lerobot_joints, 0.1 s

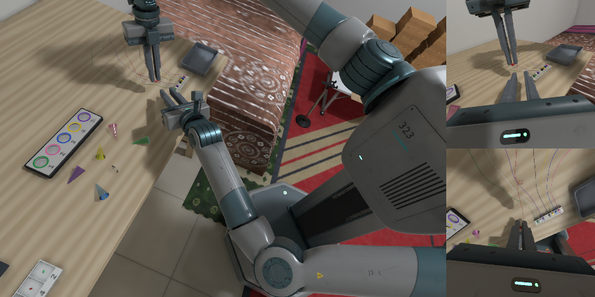R joints 94 76 -94 90 -77 89 -82, 534 -550 74, -4 20 -98, -99 -11 2, 7. L joints 56 -17 -79 73 -131 28 3, 507 -495 51, 13 -93 -34, -99 -14 0, 20. Torso joints 608. Camera 656 47 651, -35 -42 -84, -91 35 21
{"right_j1.pos": 94.2, "right_j2.pos": 76.2, "right_j3.pos": -94.4, "right_j4.pos": 90.5, "right_j5.pos": -77.5, "right_j6.pos": 88.7, "right_j7.pos": -81.9, "right_grip.pos": 6, "left_j1.pos": 56.5, "left_j2.pos": -17.4, "left_j3.pos": -78.8, "left_j4.pos": 72.6, "left_j5.pos": -130.8, "left_j6.pos": 28.4, "left_j7.pos": 3.4, "left_grip.pos": 16, "t1.pos": 607.8}

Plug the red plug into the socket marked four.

{"right_j1.pos": 93.5, "right_j2.pos": 76.8, "right_j3.pos": -94.1, "right_j4.pos": 88.4, "right_j5.pos": -74.0, "right_j6.pos": 88.7, "right_j7.pos": -85.7, "right_grip.pos": 6, "left_j1.pos": 60.4, "left_j2.pos": -18.6, "left_j3.pos": -83.7, "left_j4.pos": 68.8, "left_j5.pos": -128.2, "left_j6.pos": 23.7, "left_j7.pos": 6.4, "left_grip.pos": 12, "t1.pos": 607.7}
